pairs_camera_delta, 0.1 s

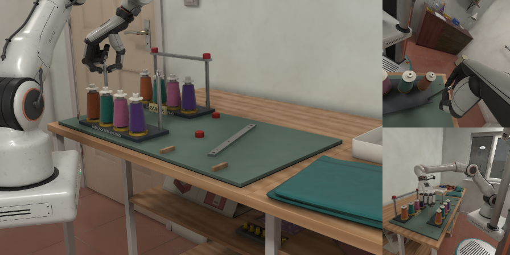R -290 -181 1723, 4 96 28, -99 7 -11, 2, tips 24 48 154, 26 82 157, 9 61 105, -14 57 94, -30 55 85. Base. Camera 466, -3 -96 -28

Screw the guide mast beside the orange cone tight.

position x=+2 y=+1 z=+1 rotation rx=+0.3 ry=+10.1 rz=+2.9 grip=-2 thumb thumb_x=+1 thumb_y=+7 thumb_z=-2 index index_x=+1 index_y=-4 index_z=-3 middle middle_x=+0 middle_y=+0 middle_z=-4 ring ring_x=+0 ring_y=+0 ring_z=-4 little little_x=+0 little_y=+1 little_z=-3 | base forward=+0 left=+0 turn_left=+0.0
